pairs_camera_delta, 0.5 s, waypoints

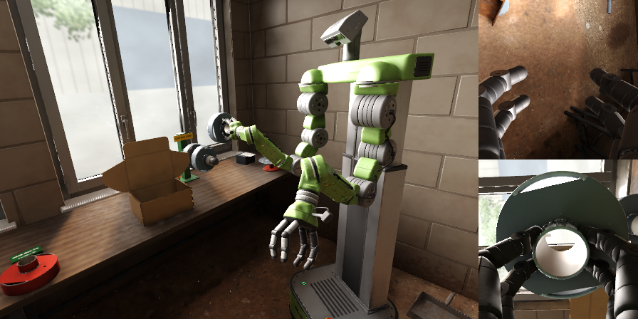R -69 -172 1374, -50 -23 83, 4 96 29, 37, tips 20 -23 145, 18 29 146, -18 30 146, -18 -24 146. L 134 257 646, -32 90 -30, -78 -43 -46, 68, tips 18 42 146, 18 -42 147, -18 -42 147, -18 41 146. Base. Camera 654, -5 -95 -29

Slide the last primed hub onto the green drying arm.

R: position x=+4 y=+181 z=+67 rotation rx=+1.4 ry=-2.3 rz=+0.2 grip=-15 thumb thumb_x=-1 thumb_y=+27 thumb_z=-12 index index_x=+0 index_y=-46 index_z=-22 middle middle_x=+0 middle_y=-47 middle_z=-23 ring ring_x=+0 ring_y=+41 ring_z=-23 | L: position x=+1 y=+0 z=+0 rotation rx=+0.0 ry=+0.0 rz=+0.1 grip=-1 thumb thumb_x=+0 thumb_y=+0 thumb_z=+0 index index_x=+0 index_y=+1 index_z=+0 ring ring_x=+0 ring_y=+0 ring_z=+0 | base forward=+0 left=+0 turn_left=+0.0
